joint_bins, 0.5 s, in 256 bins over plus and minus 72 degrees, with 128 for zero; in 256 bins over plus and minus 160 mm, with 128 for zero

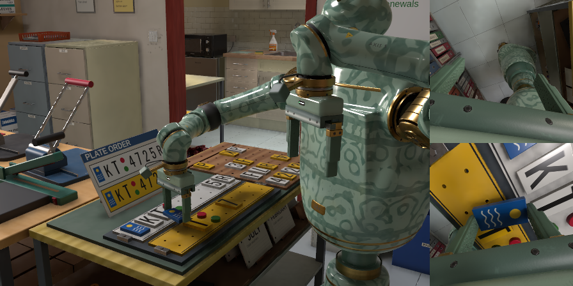R joints 68 40 -73 98 -147 113 1, 474 -196 77, 0 1 -100, 31 -95 -1, 75. L joints 138 59 -107 119 160 -121 100, 365 266 357, 0 0 -100, 0 -100 0, 110. Torso joints 373. Base. Camera 840 952 629, -37 -89 -28, -92 39 -1

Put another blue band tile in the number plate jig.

136 103 118 102 131 120 107 151 128 128 128 128 128 128 128 255 128 128 128 128
